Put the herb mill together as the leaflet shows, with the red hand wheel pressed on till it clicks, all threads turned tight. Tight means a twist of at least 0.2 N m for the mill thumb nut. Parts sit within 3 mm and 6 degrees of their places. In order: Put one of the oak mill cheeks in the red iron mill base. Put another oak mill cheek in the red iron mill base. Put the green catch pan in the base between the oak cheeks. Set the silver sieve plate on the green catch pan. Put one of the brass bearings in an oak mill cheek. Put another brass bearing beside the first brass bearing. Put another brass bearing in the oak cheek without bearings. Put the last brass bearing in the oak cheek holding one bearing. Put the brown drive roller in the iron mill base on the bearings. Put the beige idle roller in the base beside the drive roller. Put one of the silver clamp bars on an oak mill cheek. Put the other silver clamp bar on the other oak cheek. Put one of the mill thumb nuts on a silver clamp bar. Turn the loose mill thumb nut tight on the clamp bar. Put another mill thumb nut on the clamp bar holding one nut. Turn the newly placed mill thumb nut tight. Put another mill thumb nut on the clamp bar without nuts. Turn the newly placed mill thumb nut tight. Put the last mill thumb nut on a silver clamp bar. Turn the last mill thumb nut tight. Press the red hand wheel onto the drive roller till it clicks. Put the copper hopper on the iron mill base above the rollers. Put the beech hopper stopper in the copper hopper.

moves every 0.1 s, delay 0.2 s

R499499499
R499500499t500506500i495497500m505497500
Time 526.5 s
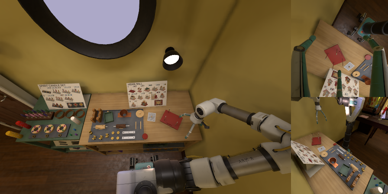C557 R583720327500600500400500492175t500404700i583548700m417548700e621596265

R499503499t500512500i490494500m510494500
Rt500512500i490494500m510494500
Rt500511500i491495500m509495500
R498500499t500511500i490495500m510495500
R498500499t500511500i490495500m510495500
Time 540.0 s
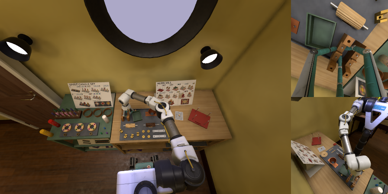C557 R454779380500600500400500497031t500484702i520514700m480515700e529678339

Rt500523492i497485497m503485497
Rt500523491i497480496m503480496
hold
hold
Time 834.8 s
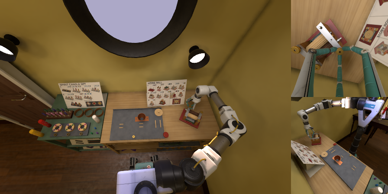C557 R611760390499600502513498599020t500485699i515508699m486509699e624667302

hold
Ri473486488
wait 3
R498499499500523500500
R498498500499546500500t501517495i474487489m524485489
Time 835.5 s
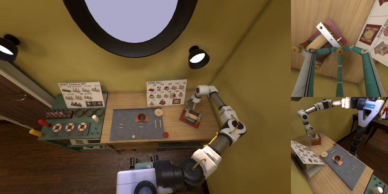C557 R611760390500600502513498599020t500485699i515508699m486509699e624667302

R498498500499566500500
R498498501498575501500
R499499500499578501500t501516495i476488490m523486490
R499499500500579501500t501513496i480490492m519489492
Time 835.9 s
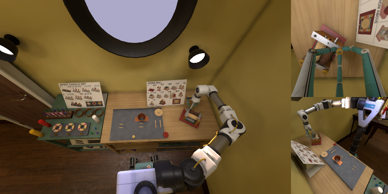C557 R611760390500600501555499583020t500484699i515508699m486509699e624667303

R499499500500580500500t501514495i479490491m520488491
R499499499500580500500t501515495i478489491m521487491
R499499499500580500500e498500504
R499499499500580500500t501516495i477489491m522487490
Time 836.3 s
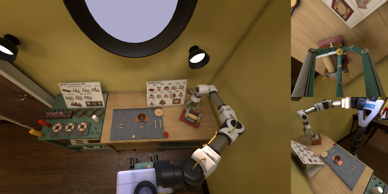C557 R611760391500600500599500515020t500484699i515508699m485509699e623668303

R499499499500580500500
R499499499500580500500
R499499499500579500500
R499499499500579500500
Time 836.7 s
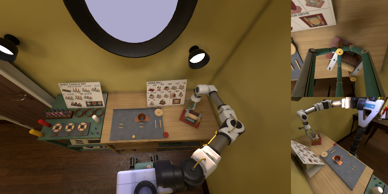C557 R611760391500600500577500436020t500484699i514508699m485509699e623667304

R499499499500579500500
R499499499500580500500
R498499499500580500500
R498499499500580500500
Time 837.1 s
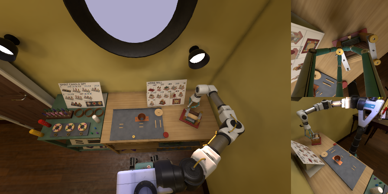C557 R611761391500600500514500401020t500484699i515509699m485509699e623668304

R498499499500580500500e498499503
R498499499500580500500
R498499499500580500500
R498499499500580500500
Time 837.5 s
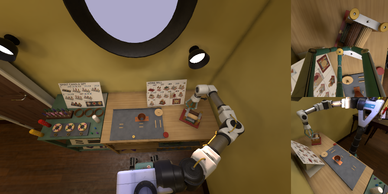C557 R611761391500600500428500431020t500484699i515508699m486509698e623668304

R498499499500579500500
R498499499501579500500
R498499499501579500500
R498499499501580500500
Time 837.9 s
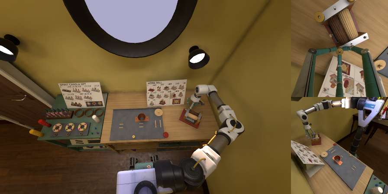C557 R611761391500600500400500508020t500484699i515508699m486509698e623668304

R498499499500580501500
R498499499500576501500
R498499499500557501500
hold
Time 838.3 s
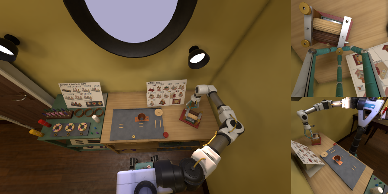C557 R611761391500600500439500579020t500484699i515508699m486508698e623668304

hold
hold
hold
hold
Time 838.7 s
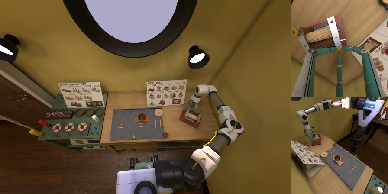C557 R611761391500600500474500597020t500484699i514508699m485508698e623669304

R499499500501498500500t501512496i483491493m516490493
R499499500501492500500t500504499i494497498m506497498
R499499500500472500500t500499500i501500500m499500500e498498503
R499499499500451499500t500499500i501501500m499501500
R499499499500434499500t500499500i502501500m499502500
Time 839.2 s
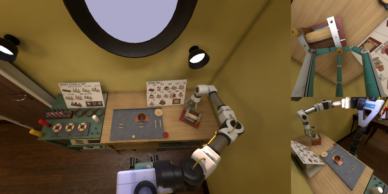C557 R611761391500600500473500596021t500483699i515508699m485508698e623669303

R499499499500426499500t500499500i502501500m499502500
R499498499500422500500t500497500i503502500m497502500
R499498498500421500500m498501500
R499498498500421500500
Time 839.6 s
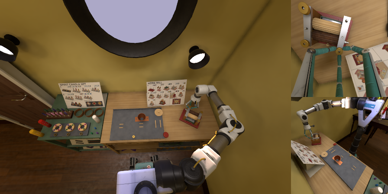C557 R611761391500600500432500573026t500480700i517510699m483509699e623668304

R499498498500421500500i501500500
R499498498500421499500t500499500m499501501
R499499499500421499500i501500501
R498499499500421499500
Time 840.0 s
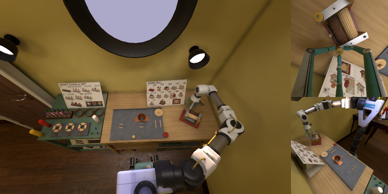C557 R611761391500600500401500488032t500477700i519511699m481511699e623668303

R498499499500421500500i501501500
R499498498500421500500e499500502
R499498498500421500500
R499498498500421500500
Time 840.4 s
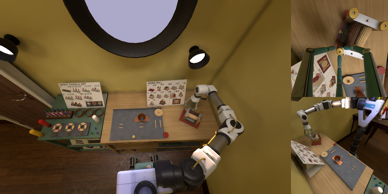C557 R611761391500600500442500419034t500477700i520511700m480512700e623668304

R499498499500421500500
R499498499500421500500
R499498499501421500500
R499498499501421500500
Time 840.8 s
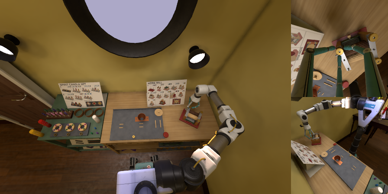C557 R611761391500600500522500402034t500477700i521512699m480512700e623668304

R499498498500421500500e499499501
R499499498500420499500
R499499499500420499500
R498498499500421500500
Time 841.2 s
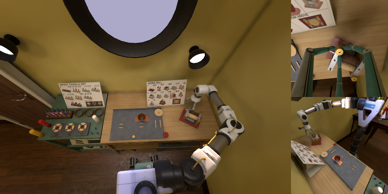C557 R611761391500600500587500451034t500477700i521512699m480512700e623668303

R499498499500421500500
R499498498500421500500
R499498498500421500500
R499498498500421500500
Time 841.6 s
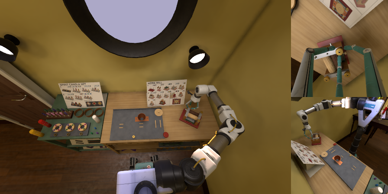C557 R611761391500600500595500532034t500477700i521512699m480512700e623668303

R499498499500425499500
R499499499500444499500
hold
R498499499500485500500
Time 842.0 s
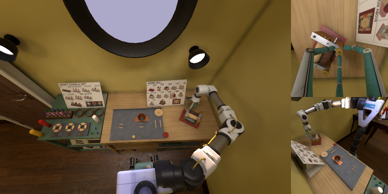C557 R611761391500600500541500591034t500477700i521512699m480512700e623668303

hold
hold
R499498498
hold
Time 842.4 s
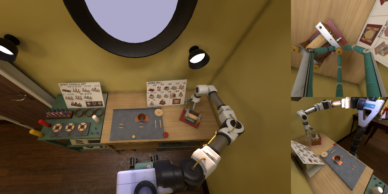C557 R611761391500600500513500599034t500477700i521512699m480512700e623668303

Rt500503500i498499500m503499500
R499498498500501500500t500506500i496498500m504497500
R499498498500503500500m504497500
R499497498500508500500t500505500i496498500m504497500
R499497498500516500500t500501500i496498500
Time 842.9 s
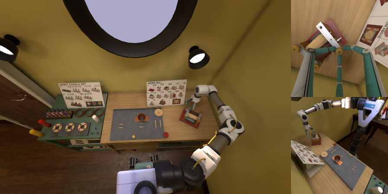C557 R611761391500600500513500599027t500481700i518511699m483510700e623668303

R499497498500536500500t500506498i495497499m506497498e499497503
R499498499500556500500t500512495i487493495m514491494
R499498499500572500500t500516494i483491493m518488492
R499498499500579500500t500513496i484492494m515488494
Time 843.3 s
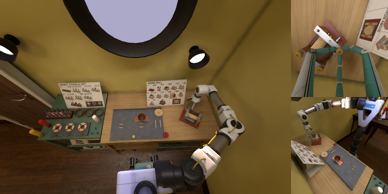C557 R611761390500600500534500594023t500483700i516509700m485510700e623668303

R499498499501583500500t500513496i483492494m515488494
R499498499501584500500t500515495i482491493m518487492
R499498499501584500500t500517494i479490492m520486491
R499497498500584500500t500519493i477489490m523485489
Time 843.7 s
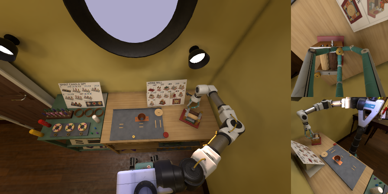C557 R611761390500600500592500539021t500483699i515508699m486509699e623667303

R499498499500584500500t500520493i476488490m524484489
R499498498500585500500
R499498498500585500500i476487489
R499497498500585500500e499500500
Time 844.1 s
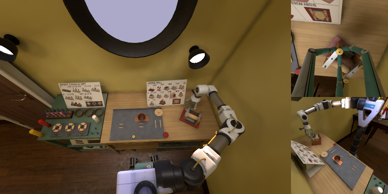C557 R611761390500600500589500454020t500484699i515508699m486509699e623668303

R499498498500585500500
R499497498500584500500
R499497498500584500500
R499498498500584500500
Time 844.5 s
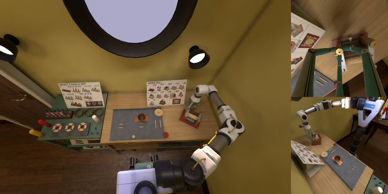C557 R611761390500600500519500402020t500484699i515508699m486509699e623668303

R499498498500585500500m524483489
R498498498500585500500e499498501
R498498498500585500500
R498497498500584500500
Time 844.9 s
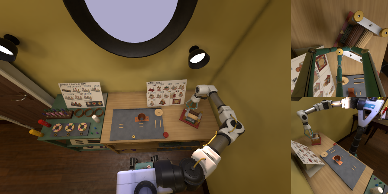C557 R611761390500600500436500424020t500484699i514508698m485508699e623668303

R498497499500584500500i476488489m525483488
R499497499500584500500
R499498499500585500500
R499498499500585500500t500520493i476487489
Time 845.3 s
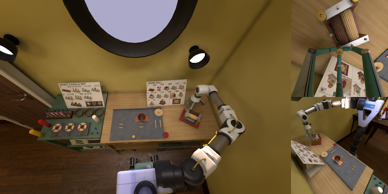C557 R611761390500600500400500502020t500484699i514509698m485508699e623667303

R499498499500585500500
R499498499500580500500
R499497499501560500500
hold
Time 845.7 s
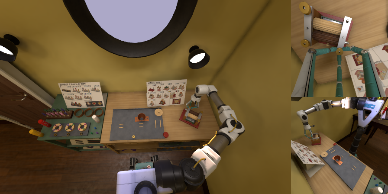C557 R611761390500600500439500579020t500484699i514509698m485508699e623668303

Rt500514496i483492494m517488493
hold
R499498499500502500500t500516495i480490492m520486491
Rt500514495i483491493m517488492
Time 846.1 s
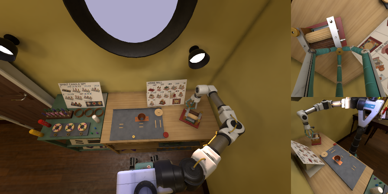C557 R611761390500600501475500597021t500483699i514509699m485508699e623668303

Rt500515495i482491493m518487492
Rt500512496i486493494m514490494
R499498498500498500500t500504499i495498498m505497498
R499498498500492500500t500499500i500501500m499500500
R499498498500472500500t500499500i501501500m499501500
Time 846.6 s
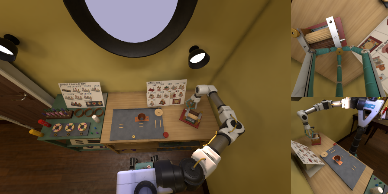C557 R611761390500600500476500597021t500483699i515509699m485508699e623668303

R499498499500451500500t500498500i501501500m499501500
R499498499500434500500t500498500i502500500m499501500
R498498499500426499500t500496500i503501500m497502500
R498498498500422499500t500497500i503501500e499498501
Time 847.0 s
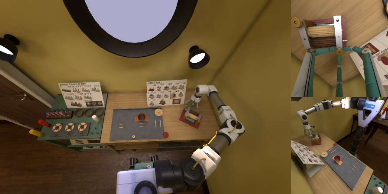C557 R611761390500600500448500586026t500481699i517511699m483509699e623668303

R498498498500421499500
R499498498500420500500t500499500m499501500
R499498499500421500500
R499499499500421500500
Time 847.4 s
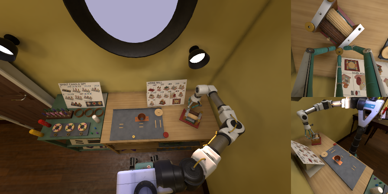C557 R611761390500600500402500521032t500477699i520512699m480511699e623668303

R499499499500421500500
R499498498500420499500
R499498498500420499500i501500500
R499498498501420499500
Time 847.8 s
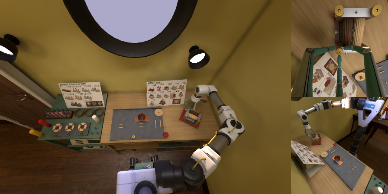C557 R611761390500600500419500442033t500477699i520512699m480511699e623668303

R499498499500421500500
R499498499500421500500e499498501
R498499499500421500500
R498499499500420500500
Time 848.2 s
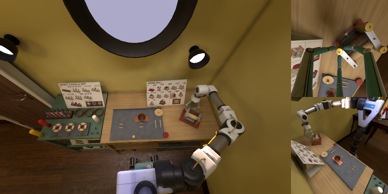C557 R611761390500600500490500401034t500477699i521512699m480512699e623668303

R499498498500420500500
R499498498500420500500
R499498498500421500500
R499498499500421500500
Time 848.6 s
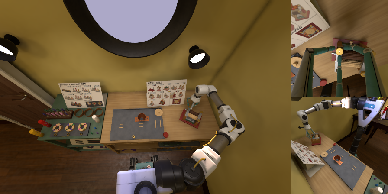C557 R611761390500600500567500426034t500477699i521512699m480511699e623667303

R499498499500421500500
R499498499500421500500
R499498499501420500500
R499498499501420500500
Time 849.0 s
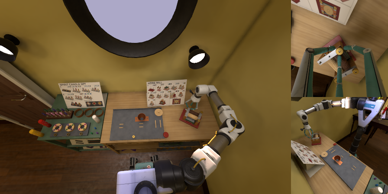C557 R611761390500600500600500501034t500477699i521512699m480512699e623668303

R499498498501420500500e500498501
R499499498500421499500
R499499498500425499500
R498498499500444499500
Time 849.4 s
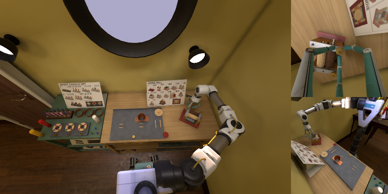C557 R611761390500600501566500575034t500477699i521512699m480512699e623668303

hold
R498498499500485500500
hold
hold
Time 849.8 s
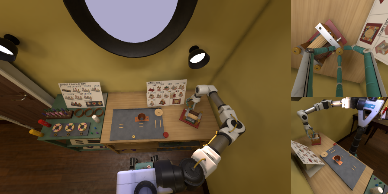C557 R611761390500600501515499599034t500477699i521512699m480511699e623667303

hold
hold
R499498498500502500500t500502500i498499500m502499500
R499498498500503500500t500504500i496498500m504498500
R499498498500508500500t500504500
